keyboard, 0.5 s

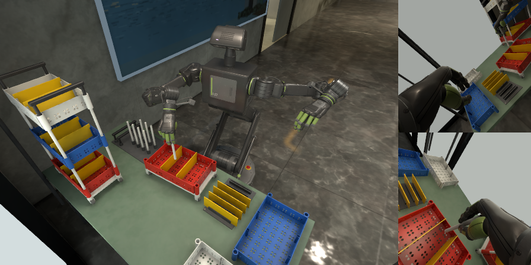R -144 695 767, 0 100 -3, -14 -3 -99, 3, tips 15 37 124, 24 53 125, 6 57 125, -10 43 56, -22 42 51. L 421 601 733, -32 92 -22, 76 39 52, 16, tips 15 -31 124, 24 -62 125, 6 -62 125, -10 -40 66, -21 -39 59. Base. Camera 1002, -2 64 76, 100 2 0

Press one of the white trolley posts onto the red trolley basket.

R> d87 f21 s94 x3 middle 0 -1 -1
